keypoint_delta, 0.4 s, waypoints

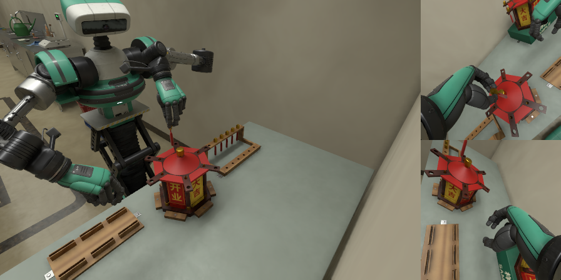R -279 451 400, 0 100 2, 97 -1 23, 28, tips 15 25 124, 24 68 125, 6 68 125, -10 40 66, -21 40 60. L -136 353 643, 0 100 1, -54 -1 84, 11, tips 15 -32 124, 24 -59 126, 6 -57 125, -10 -43 56, -22 -42 51. Base. Camera 689, 0 55 83, 100 1 0

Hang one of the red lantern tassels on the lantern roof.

R500501500495499500504499502t500500500m500500500r500500500l500500500 L454529422507501489495501507t501486496i498508497m500505498r500500500l500500500 B500500500
